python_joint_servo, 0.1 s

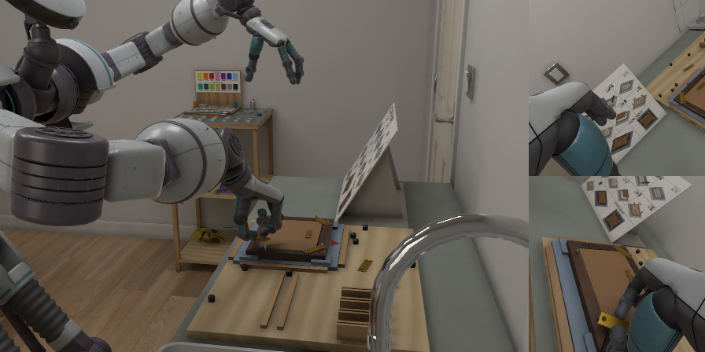R joints 118 42 -101 124 56 -53 48, 607 22 67, -1 0 -100, 70 72 -1, 3, tips 24 41 134, 27 72 136, 9 56 79. L joints 83 95 -27 119 98 -76 14, 553 476 370, 0 0 -100, -97 25 0, 119, tips 21 14 152, 30 -130 154, 6 -130 154. Torso joints 418. Base. Camera 855 -1153 574, -19 94 -29, 98 19 -2
right.servo_j([2.058, 0.730, -1.764, 2.169, 0.982, -0.928, 0.843])
right.gripper.move(0.003)
right.move_thumb(0.024, 0.041, 0.134)
right.move_index(0.027, 0.072, 0.136)
right.move_middle(0.009, 0.056, 0.079)
left.servo_j([1.445, 1.661, -0.474, 2.080, 1.703, -1.321, 0.237])
left.gripper.move(0.119)
left.move_thumb(0.021, 0.014, 0.152)
left.move_index(0.030, -0.130, 0.154)
left.move_middle(0.006, -0.130, 0.154)
torso.move(0.418)
base.move(0.000, 0.000, 0.000)

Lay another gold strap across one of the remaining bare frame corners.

right.servo_j([2.039, 0.720, -1.764, 2.173, 0.935, -0.941, 0.881])
right.gripper.move(0.000)
right.move_thumb(0.025, 0.049, 0.130)
right.move_index(0.028, 0.065, 0.132)
left.servo_j([1.445, 1.664, -0.475, 2.081, 1.705, -1.318, 0.237])
